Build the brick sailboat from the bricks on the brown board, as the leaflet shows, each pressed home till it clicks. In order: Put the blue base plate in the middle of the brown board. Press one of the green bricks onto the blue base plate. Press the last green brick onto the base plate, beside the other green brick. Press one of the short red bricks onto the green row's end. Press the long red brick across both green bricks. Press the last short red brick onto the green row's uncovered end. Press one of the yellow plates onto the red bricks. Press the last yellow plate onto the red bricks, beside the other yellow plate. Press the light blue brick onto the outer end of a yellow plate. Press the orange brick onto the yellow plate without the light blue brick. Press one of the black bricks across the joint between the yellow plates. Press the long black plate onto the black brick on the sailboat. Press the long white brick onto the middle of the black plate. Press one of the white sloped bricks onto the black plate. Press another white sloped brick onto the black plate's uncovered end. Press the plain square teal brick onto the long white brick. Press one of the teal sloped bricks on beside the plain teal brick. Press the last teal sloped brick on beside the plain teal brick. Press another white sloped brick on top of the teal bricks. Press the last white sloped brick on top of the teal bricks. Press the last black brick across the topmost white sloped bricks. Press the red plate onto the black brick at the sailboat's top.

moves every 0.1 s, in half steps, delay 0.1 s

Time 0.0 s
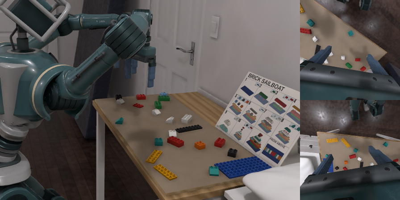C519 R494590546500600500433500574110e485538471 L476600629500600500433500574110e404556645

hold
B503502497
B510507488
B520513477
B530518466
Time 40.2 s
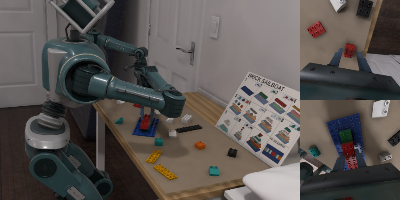C519 R503654614500600500599500488031e523606542 L492652711500600500473500596045e422584734

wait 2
R500514498
R500522498
R500528498
R500530498
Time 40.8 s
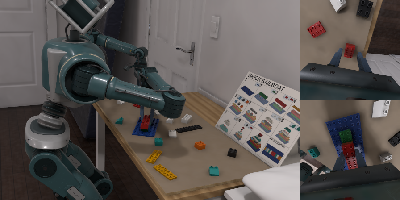C519 R503655614501600501599499488031e523606541 L492652711500600500473500596045e422584734

R500530498
R500528498 L502506502
R500512498 L502524500
R500500498 L502540498500500500493
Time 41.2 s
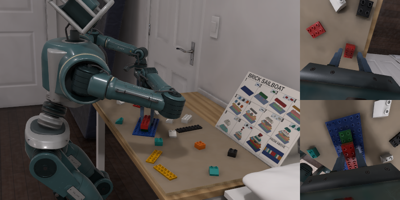C519 R503655614501600501599499488031e523606541 L492653711500600500473500596045e422584734

R500498498 L500536498
L498524500
L500512500
hold
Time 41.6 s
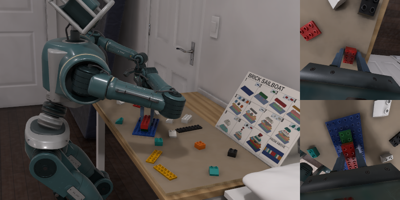C519 R503655614500600500599500488031e523606541 L492660711500600500473500596038e424586734

hold
R500498500500502500515 L500500500500500500482
hold
R500500500500500500500
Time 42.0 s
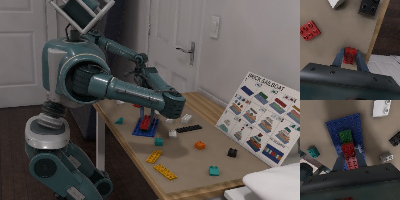C519 R503655614500600500599500487037e523606541 L492660711500600500473500596032e424586734

hold
R500496500 L500494500500500500490
R500472500 L500466500500500500490
R501448496500498500500 L499438496500498500500
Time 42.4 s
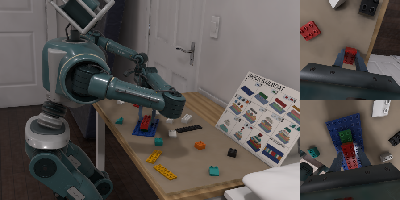C519 R503654614500600500599500487046e523606541 L492659711500600500473500596031e424586734

R505450473500494500500 L503444475500490500500e506478497
R509466446500488500500e499474444 L508462453500482500500
R514480422500482500500 L511472430500474500500
R516486407500480500500 L511478418498468500500
